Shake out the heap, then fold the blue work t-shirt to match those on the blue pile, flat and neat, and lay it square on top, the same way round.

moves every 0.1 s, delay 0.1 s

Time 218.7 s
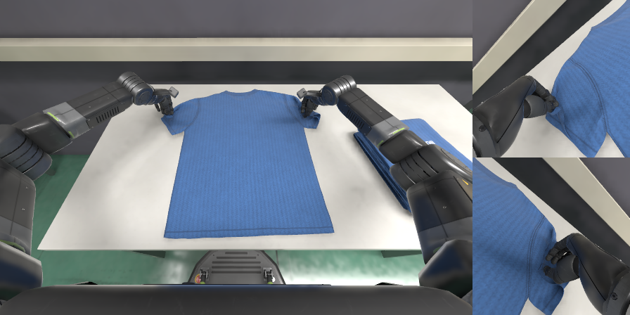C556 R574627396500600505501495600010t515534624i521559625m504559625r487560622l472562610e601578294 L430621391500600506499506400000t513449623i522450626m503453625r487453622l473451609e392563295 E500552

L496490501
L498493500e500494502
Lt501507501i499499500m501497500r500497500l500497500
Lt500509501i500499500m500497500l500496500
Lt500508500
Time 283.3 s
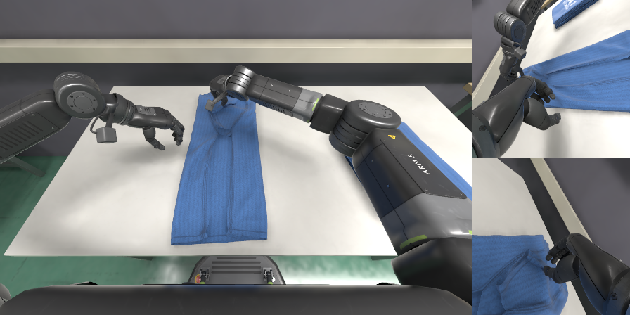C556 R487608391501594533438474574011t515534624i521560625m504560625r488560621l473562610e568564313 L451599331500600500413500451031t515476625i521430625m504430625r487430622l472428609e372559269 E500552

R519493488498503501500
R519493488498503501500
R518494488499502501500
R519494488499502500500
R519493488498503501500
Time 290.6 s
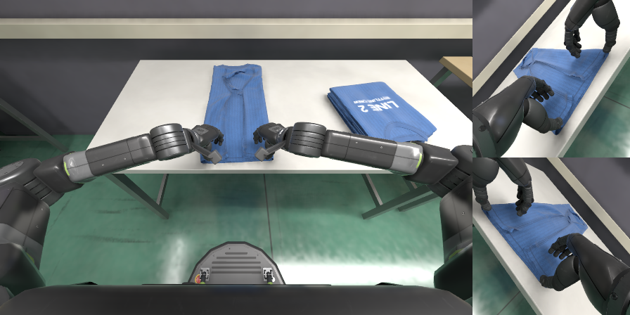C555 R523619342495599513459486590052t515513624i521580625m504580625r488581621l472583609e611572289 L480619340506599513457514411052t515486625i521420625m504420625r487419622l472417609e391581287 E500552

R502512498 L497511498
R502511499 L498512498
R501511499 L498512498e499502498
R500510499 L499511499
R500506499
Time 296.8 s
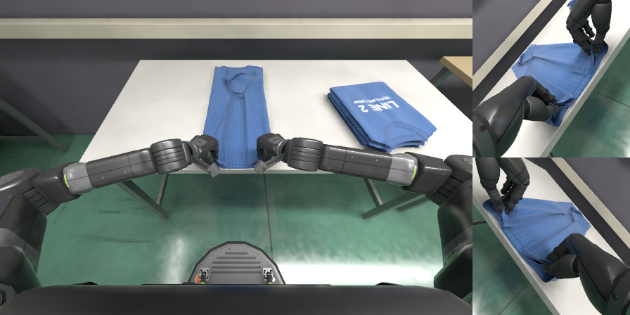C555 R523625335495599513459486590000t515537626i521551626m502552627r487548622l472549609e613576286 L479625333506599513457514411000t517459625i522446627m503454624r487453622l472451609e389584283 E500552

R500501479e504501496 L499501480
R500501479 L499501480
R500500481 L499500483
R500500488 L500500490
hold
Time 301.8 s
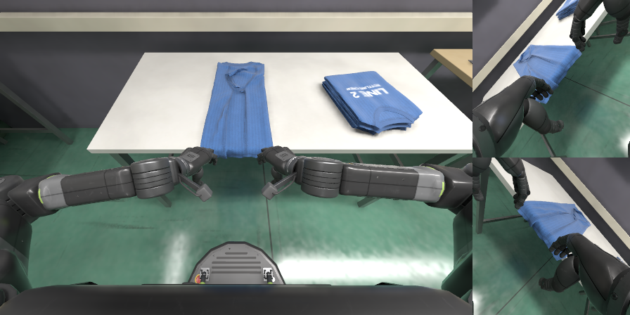C556 R525619319495599512459487590063t515508624i521585625m504586626r488586621l472588609e617574280 L477619318506599512457514411063t515492624i521414625m504414625r488414622l472412609e385582278 E500552

hold
hold
hold
hold
R501503502506500503500 L499503503506500497500
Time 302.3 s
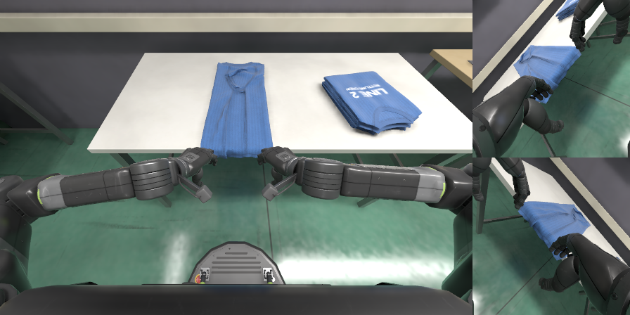C555 R525619319495599513459486590063t515508624i521585625m504586626r488586621l472588609e617574282 L477619318506599513457514411063t515492624i521414625m504414625r488414622l472412609e385582279 E500552

R503506504512501505500 L498506504512499495500
R503507503514501506500 L498507504514499494500
R503507503515501506500 L498507505514499493500
R503508504515501506500 L498508505514499493500
R503508505514501506500 L497508505515499493500
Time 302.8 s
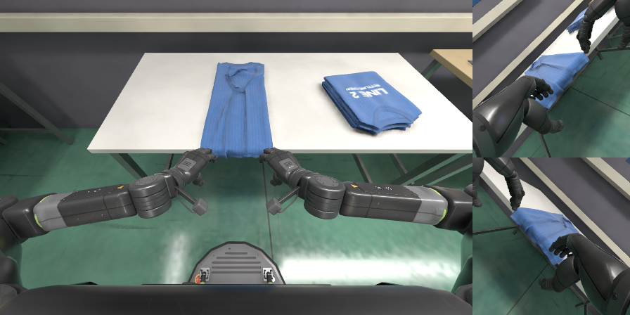C555 R526623322485592537463460584063t515508624i521585625m504586626r488586621l472588609e621581271 L476622322516592536461540417063t515492624i521414625m504414625r488414622l472412609e381587268 E500552

R503508505514501506500 L498508506515499494500
R503508505515501506500 L498508506514499494500
R503508505515501506500e501512485 L498508506514499493500
R503508506515501507500e499511487 L498508506514499493500e502512483
R503508506514501507500 L498509507514499494500e504512486
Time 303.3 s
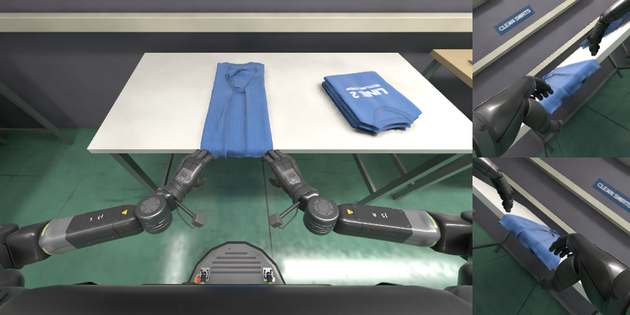C555 R528627326476576560471435571063t515508624i521585625m504586626r488586621l472588609e622588262 L475626326526576559469565430063t515492624i521414625m504414625r488414622l472412609e380594257 E500552

R502509505514501506500 L498509507515499494500e506514486
R502509505515501506500 L498509506515499494500
R502508505514501505500 L498508506513499494500
R501504503508500503500 L500505504508500496500
R500501502503500501500
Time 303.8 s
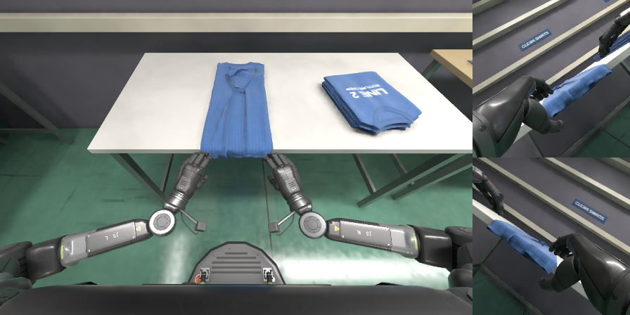C555 R528630329470558576479418554063t515508624i521585625m504586626r488586621l472588609e619595258 L474630330532558575477582447063t515492624i521414625m504414625r488414622l472412609e384601251 E500552

hold
hold
hold
R500499500
L500499501
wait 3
R499502501506502502500 L501502502506498498500
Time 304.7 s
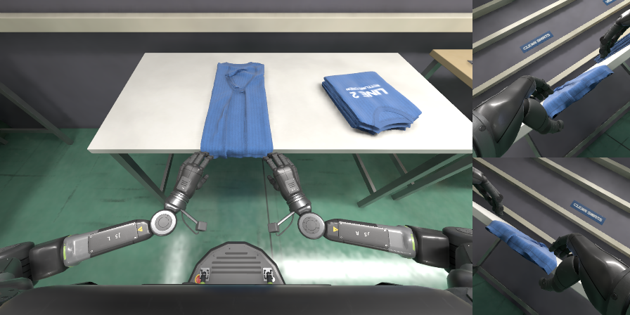C555 R528630329470557576479418553063t515508624i521585625m504586626r488586621l472588609e619595258 L475630330532558575477582447063t515492624i521414625m504414625r488414622l472412609e384601251 E500552

R497504502512504504500 L502504503513496496500
R496505503514504504500 L503505502515495496500
R497504503515504504500 L503504502514495496500
R497505503515505504500 L503505503514496495500
R496505503515505504500 L503505503515496495500
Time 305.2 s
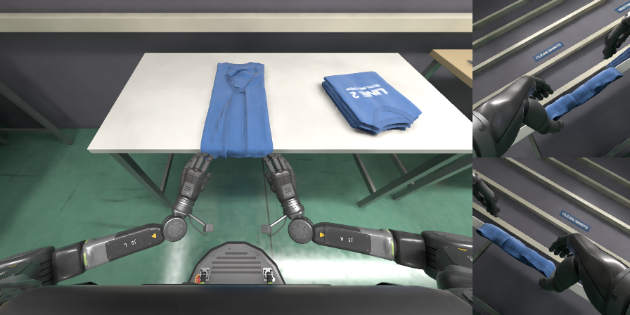C555 R527632331473536589488407534063t515508624i521585625m504586626r488586621l472588609e610605258 L476632332529537588487593466063t515492624i521414625m504414625r488414622l472412609e393610251 E500552

R496505503515504504500 L503505503515496496500
R496505503515504504500 L503505503515495496500
R496505503514505504500 L503505504515495495500
R496505504514505504500 L503505504514496495500
R496505504515505504500 L503505504514496496500
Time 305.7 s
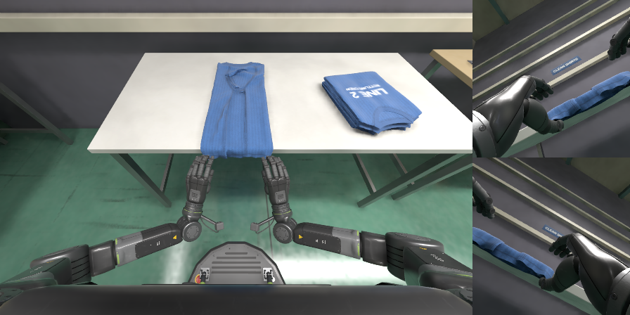C555 R525633332479508597497400508063t515508624i521585625m504586626r488586621l472588609e597614260 L477633334524507597497600493063t515492624i521414625m504414625r488414622l472412609e406618254 E500552

R496505504514504504500 L503504503513495496500
R497503502508502502500 L503502502508497497500
R499500501
R500499500500501500500
R500499500
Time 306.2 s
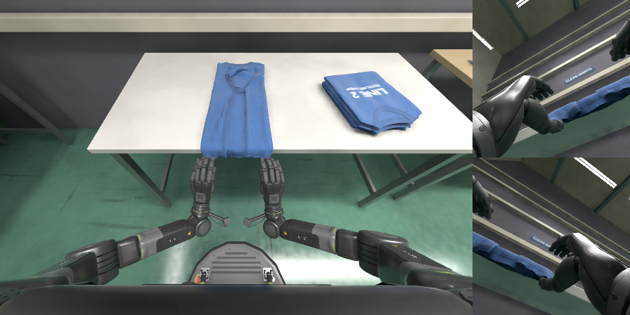C555 R524634334484491598501400491063t515508624i521585625m504586626r488586621l472588609e589618262 L478634334519491598502600509063t515492624i521414625m504414625r488414622l472412609e414621256 E500552

L499500500
hold
R500500501
L499500500
hold
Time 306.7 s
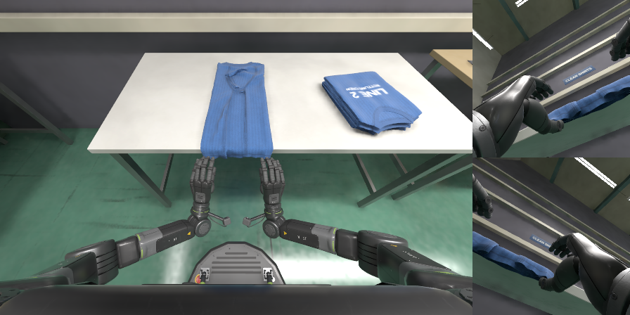C555 R524635334484491598502400491063t515508624i521585625m504586626r488586621l472588609e588618262 L478635334519492598502600508063t515492624i521414625m504414625r488414622l472412609e413621256 E500552

hold
hold
R500501504504500501500 L500501504504500500500
R500503507507500501500 L500503508508500499500
R500504509508500501500 L500504509509500498500
R501503509509500501500 L500503509508500498500
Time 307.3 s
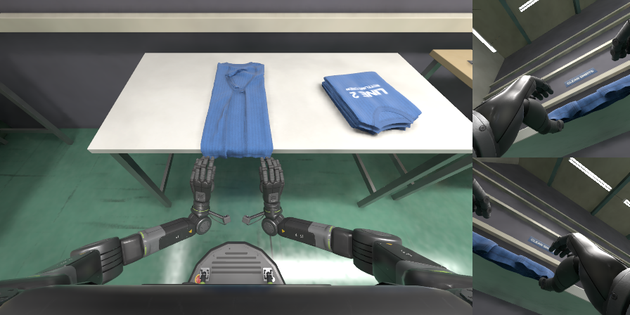C555 R524635336484484598503401485063t515508624i521585625m504586626r488586621l472588609e583619264 L478635337519484597503599516063t515492624i521414625m504414625r488414622l472412609e419622260 E500552

R501503509509500502500 L500503509508500498500
R501503508508500502500 L500502509508500499500
R500501510505500501500 L500501510505500499500
R500499512502500500500 L500499511502500499500
R500499512 L500499512
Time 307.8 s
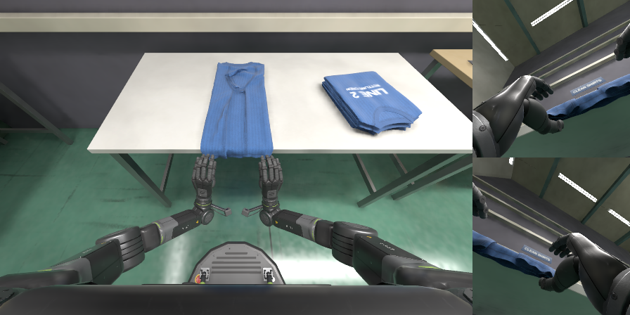C555 R525636341484471594505404471063t515508624i521585625m504586626r488586621l472588609e573620269 L478636341518471594506596528063t515492624i521414625m504414625r488414622l472412609e429622265 E500552

R500499512 L500499513
R500498513 L500499513500499500500
R500498513 L500498512
R500498512 L500497511500500500500
R501497510 L500496510
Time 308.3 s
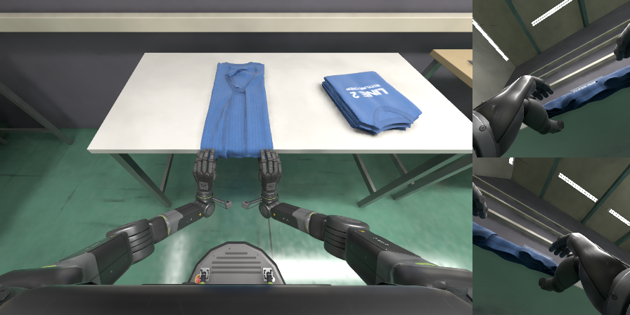C555 R525636347484471594505404471063t515508624i521585625m504586626r488586621l472588609e569619272 L477636348518471594506596529063t515492624i521414625m504414625r488414622l472412609e433621270 E500552

R500492506 L501493506
R500489501 L500490502
R500492499 L500492500
L500496499
hold
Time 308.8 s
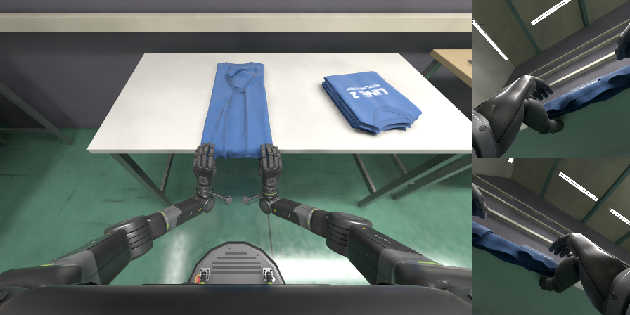C555 R525633350485471595505404472063t515508624i521585625m504586626r488586621l472588609e572618273 L478633351518471594506596528063t515492624i521414625m504414625r488414622l472412609e431620270 E500552

hold
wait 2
R500498499
L501498498
R500499499
hold
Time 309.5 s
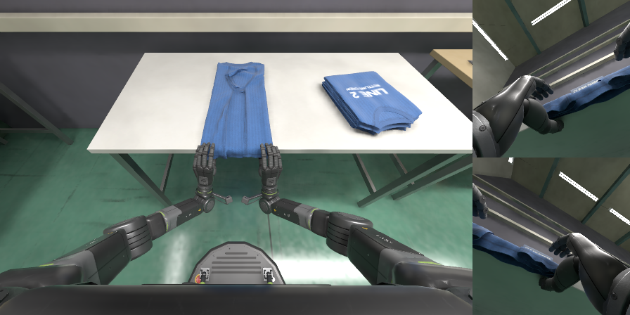C555 R525632350484471595505404472063t515508624i521585625m504586626r488586621l472588609e572618273 L478632350518471594506596529063t515492624i521414625m504414625r488414622l472412609e430620270 E500552

hold
R500499496 L500499497
R500499493 L500499494
R500499493 L500499493
R500498493 L499499493
R500499493 L499499493
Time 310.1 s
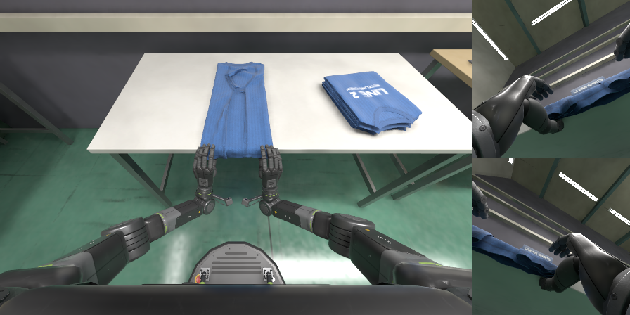C555 R525632347485471595505404472063t515508624i521585625m504586626r488586621l472588609e574618271 L478632348518471594506596528063t515492624i521414625m504414625r488414622l472412609e428621269 E500552

R500499493 L500498493
R500497494 L500497494
R500495495 L500495495
R500494496 L500494496
R500493496 L500493496
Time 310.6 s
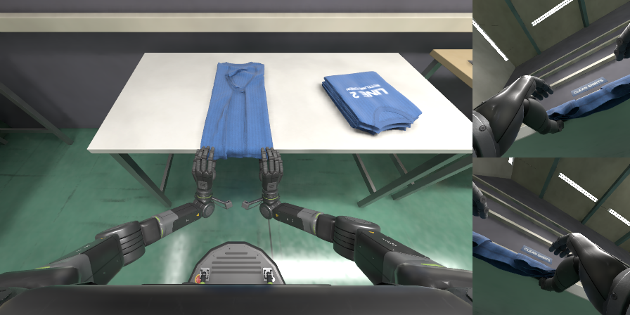C555 R525631344485471595505404472063t515508624i521585625m504586626r488586621l472588609e577618270 L478631345518471594505596528063t515492624i521414625m504414625r488414622l472412609e425621267 E500552

R500493497 L500493497
R500493498 L500493498
R500493499 L500493499
R500493499 L500493499
R500495499
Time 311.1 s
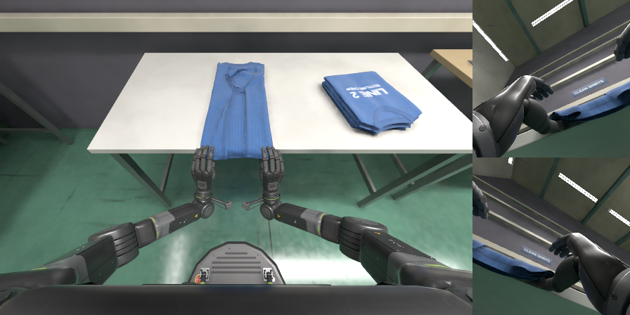C555 R525628343485471595505404472063t515508624i521585625m504586626r488586621l472588609e581617270 L478628344518471594506596528063t515492624i521414625m504414625r488414622l472412609e422620266 E500552

hold
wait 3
Rt500504500i500498500m500498500r500498500l501497500 Lt500498500i500502500m500502500r500502500l500501500
R500500501t500506500i500495500m500495500r500495500l501494500 L500500500t500495500i500505500m500505500r500505500l500504500
Rt500506500i500495500m500495500r500495500 Li500505500m500505500
R499500501t500505500i500495500m500495499r500495500l500495500 L500500501t500495500i500505500m500505500r500505500l500504500
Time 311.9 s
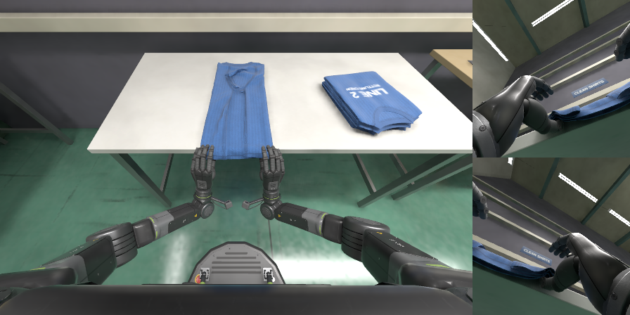C555 R525627343484471594505404472055t515512624i521582625m504583626r488582621l473583609e581617270 L478627344518471594506596528057t515489624i521418625m504417625r488418622l472415610e422620266 E500552

Rt500504500i500495500m500494499r500495500l499495500 L500500501t500496500i500505500m500505500r500505500l500504500
R500501500t500504500i500495500m500495500r500495500l500495500 Lt500496500i500505500m500505500r500505500
Rt500504500i500495500m500496500r500495500l500495500 L500501500t499496500i500505500m500505500r500505500l500503500
R500500500t500504500i500495500m500496500r500495500l500494500 Lt499496500i500505500m500505500r500505500l500503500
R500500501t500504500i500495500m500495500r500495500l500495500 L500500501t500496500i500505500m500505500r500505500l500503500
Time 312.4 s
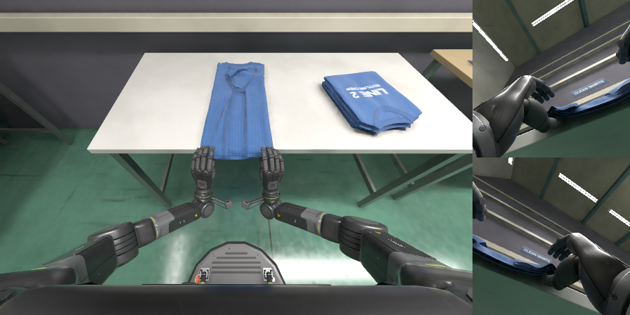C555 R525628344485471594505404472041t515518624i521574625m504575625r488575621l473575609e580618270 L478628344518471594506596529043t515483624i521425625m504425625r488425622l472420610e423620266 E500552

R500500501t500503500i500495500m500495500r500495500l500495500 L500500501t500496500i500505500m500505500r500505500l500503500
R500500500t500504500i500495500m500495500r500495500l500495500 Lt500495500i500505500m500505500r500505500l500503500
R500500500t500504500i500495500m500495500r500495500l500495500 L500500500t500495500i500505500m500505500r500505500l500504500
R499501500t500504500i500495500m500495500r500495500l500495500 L501500500t500495500i500505500m500505500r500505500l500504500
R499501501t500504500i500495500m500495500r500495500l500495500 L501500500t500495500i500505500m500505500r500505500l500504500
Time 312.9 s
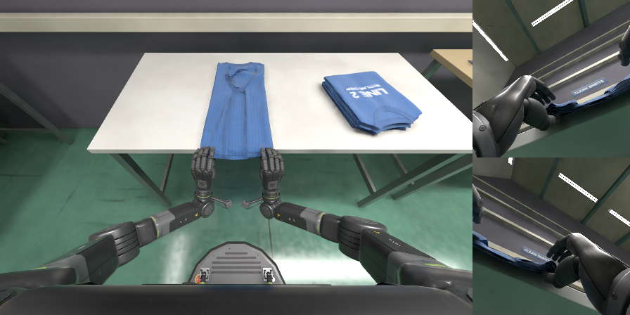C555 R525628344484471595505404472028t515524624i521566625m504567625r488567621l472567609e579618270 L478628345518471594506596529028t515477625i521433625m504433625r488433622l472426610e424620267 E500552

Rt500504500i500495500m500495500r500495500l500495500 L500501500t500495500i500505500m500505500r500505500l500504500
Rt500504500i500495500m500495500r500495500l500495500 L499501501t500495500i500505500m500505500r500505500l500505500
R500500500t500504500i500494500m500495500r500495500l500495500 L500500501t500495500i500505500m500505500r500505500l500505500
R500500501t500505500i500494500m500495500r500495500l500495500 Lt500495500i500505500m500505500r500505500l500506500
R500500501t499505500i500494500m500495500r500495500l500495500 L500500500t500495500i500506500m500505500r500505500l500506500
